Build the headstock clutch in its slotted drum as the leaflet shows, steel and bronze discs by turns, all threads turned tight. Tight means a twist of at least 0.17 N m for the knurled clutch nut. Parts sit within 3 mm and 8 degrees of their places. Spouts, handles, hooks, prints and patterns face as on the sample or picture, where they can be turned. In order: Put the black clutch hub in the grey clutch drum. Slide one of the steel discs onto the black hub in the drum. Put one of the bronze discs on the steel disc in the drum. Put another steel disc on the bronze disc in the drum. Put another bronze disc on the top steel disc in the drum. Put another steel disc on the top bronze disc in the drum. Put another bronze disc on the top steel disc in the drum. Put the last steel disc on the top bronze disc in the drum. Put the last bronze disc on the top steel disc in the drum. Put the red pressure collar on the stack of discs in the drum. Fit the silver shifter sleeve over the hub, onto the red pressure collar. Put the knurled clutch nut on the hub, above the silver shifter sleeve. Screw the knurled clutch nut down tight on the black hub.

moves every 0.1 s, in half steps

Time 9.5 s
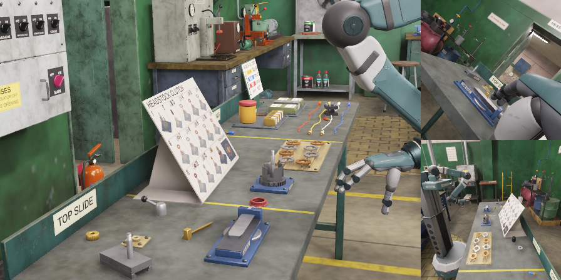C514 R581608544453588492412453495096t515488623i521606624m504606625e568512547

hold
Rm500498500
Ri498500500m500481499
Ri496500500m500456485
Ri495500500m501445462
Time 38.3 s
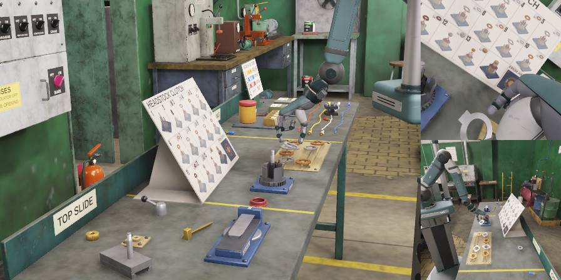C514 R557604667496599490408500539029t515516625i515576625m507544568e612468658

R446472407489492506500t500504499i500496499m500500501
R446482405487492505500t500504500i500497500
R456490423491494504500t500504500i500496500m500500506
R480498461t500504500
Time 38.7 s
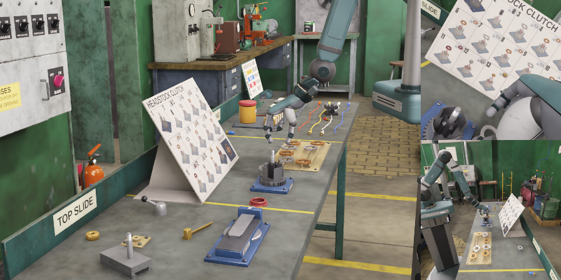C514 R545599648493598481406500534021t515521624i515571625m507544572e611467649

R498500488498500500500t500504500i500496500
Rt500504500i500496500
Rt500504500i500496500
R500500500t500504500i500496500
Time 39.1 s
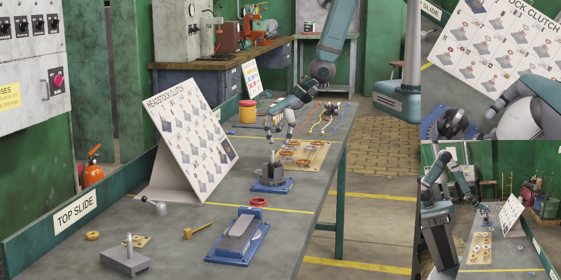C514 R545599647493598481406500534014t516526624i516567625m507544574e611467648

Rt500504500i500496500
Rt500504500i500496500
Rt500504500i500496500
Rt499504500i500495500
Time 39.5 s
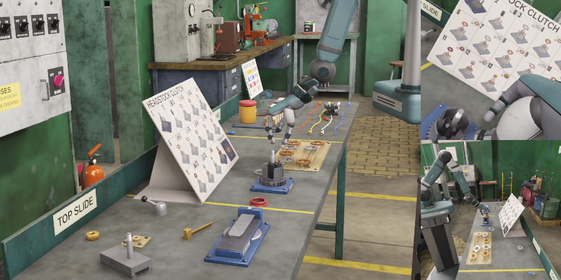C514 R545600647493598481406500534008t516530624i516563625m507544574e611467648

Rt499504500i500495500
Rt500504500i501495500
Rt500504500i501495500
Rt500504500i501495500
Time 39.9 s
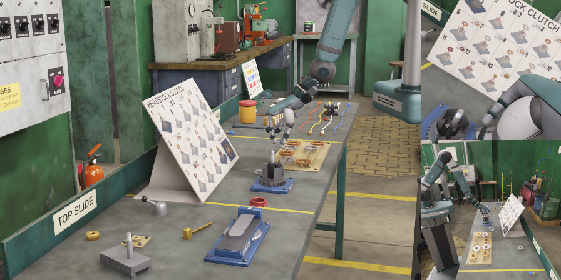C514 R546600647493598481406500534000t515535624i516556626m507544574e611467648

Rt500504500i500495500
Rt500504500i500495500
Rt500503500i500498500
Rt499495502i499509502
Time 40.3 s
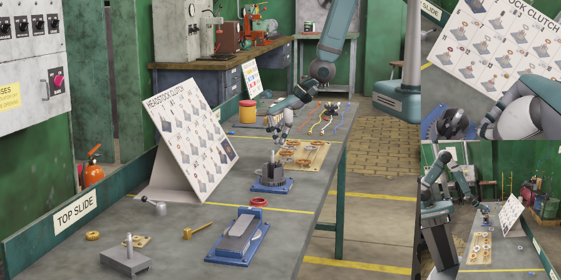C514 R546600647493598481406500534000t515538625i516552626m507544574e611467648

Rt500481503i498529503
Rt500464502i498542501
Rt501462499i500539497
Rt501470496
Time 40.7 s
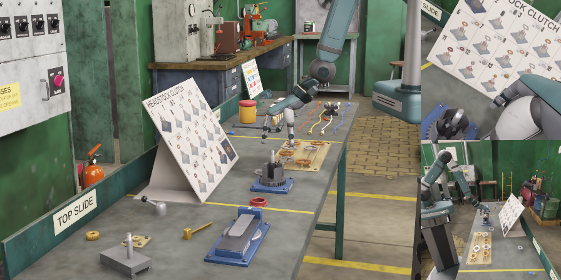C514 R546600647493598481406500534052t515502627i515595627m507544574e611467648

Rt500480495i501515496
hold
hold
R496516519506498499500t500502501i500498501
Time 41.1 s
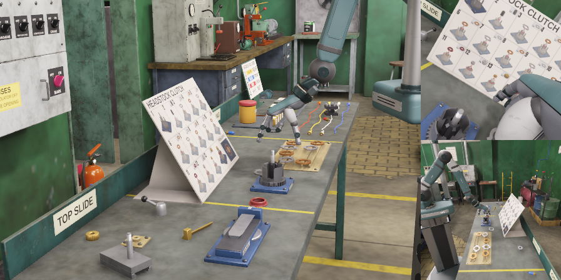C514 R545600648493598481406500534072t515488623i515605624m507544574e611467648

R492532538509494496500t500515501i500483498
R487542554513492495500t500517498
R486548562515492495500t500513498i500487495
R489552564516490497500t500508493i501487484
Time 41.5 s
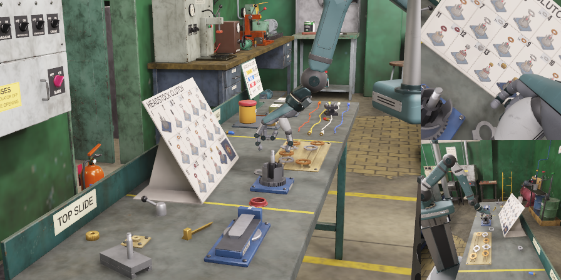C514 R543610659498600491404500528045t515505622i515586621m507544574e605474653

R488552560516490497500t501511486i501488486
R491552547512492498500t501510485i501490489
R495552534508494498500t501511489i501491497
R498548519t501511495i501489499
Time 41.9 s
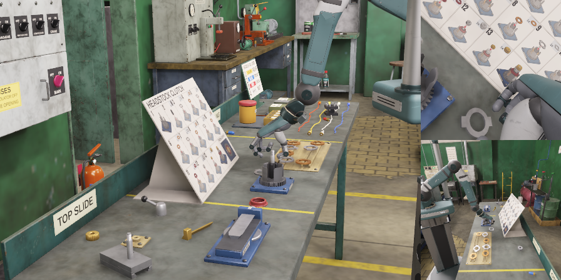C514 R541621669500600499403500523024t517518607i517571608m507544574e598484659

R500542508502500500500t501511499i501495500
R501524504t501510500i501495500
Rt500502500i500499500
R502500500t499501498i501491497m500500498
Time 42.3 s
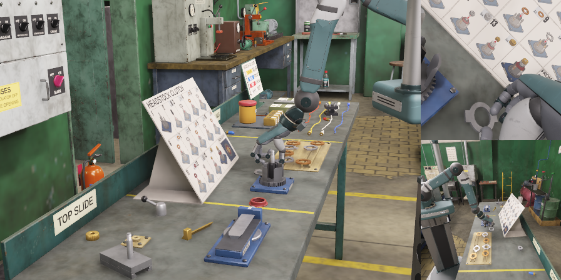C514 R541626669500600500403500523012t517528607i518565607m507544574e595489661

Rt500500499i500498500m499500500
Rt501502500i500500501
Rt501506499i501496499m500499500
Rt500501501i499501501m500500501
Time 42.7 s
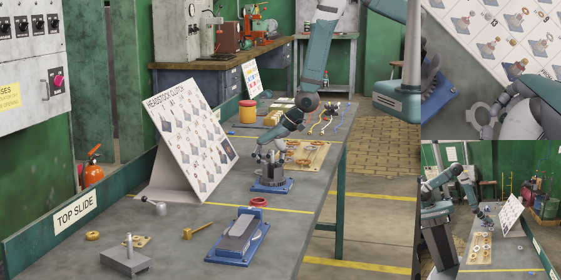C514 R541626669500600500403500523006t518531606i519561607m506543574e595489661

R500504500
R498516500
R498524500i500502500
R498522500
